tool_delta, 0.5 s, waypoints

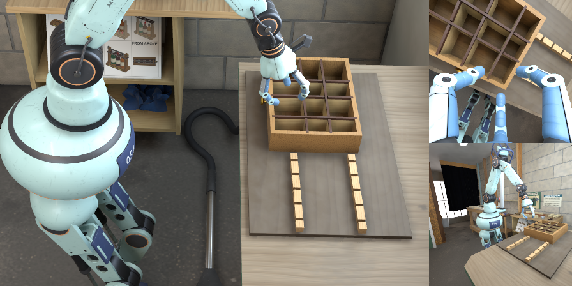R 208 1211 1343, 32 95 5, -2 6 -100, 59, tips 0 -38 146, 32 19 146, -32 19 146. Base. Camera 2189, 1 72 69, 100 -2 0

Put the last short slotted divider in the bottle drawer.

done
